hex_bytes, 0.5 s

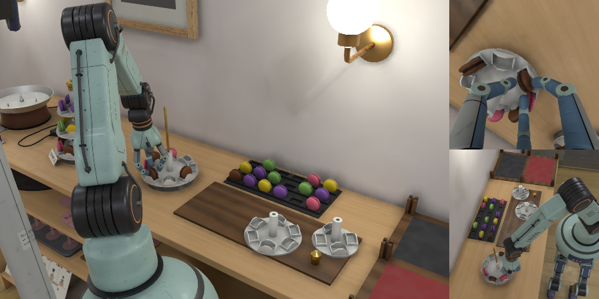R -238 733 1233, 8 99 9, -98 6 21, 31, tips 0 -23 146, 20 12 147, -21 11 147. Base. Camera 1656, -1 48 88, 100 1 0

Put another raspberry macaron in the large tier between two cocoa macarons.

8705BC7007F1848AC9C87800800800800800800800800800800800800
